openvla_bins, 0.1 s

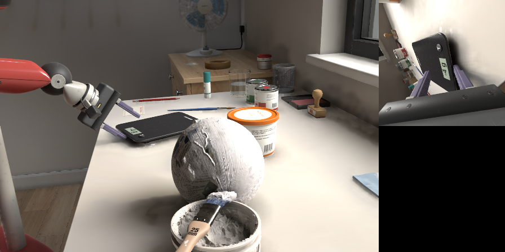R -162 -3 992, 67 48 57, -52 85 -9, 56. Camera 1091, -6 -95 -32

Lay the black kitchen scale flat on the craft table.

127 128 128 128 128 128 129
